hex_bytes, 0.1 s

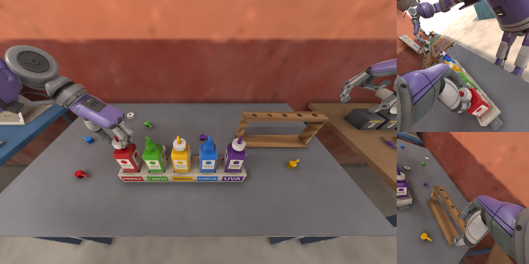R 442 199 312, 0 100 0, -49 0 87, 46, tips 15 16 124, 24 77 125, 6 77 125, -10 40 66. L -240 299 259, 0 100 1, -99 0 17, 30, tips 16 -25 124, 24 -69 125, 6 -71 125, -10 -43 55. Base. Head 0 45. Camera 487, 0 71 71, 100 0 0

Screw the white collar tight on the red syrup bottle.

80080080080080080085A8008008008008008008008008008008008008008008008097EAAB4D92800800800800800800800800800800800800800800800800800
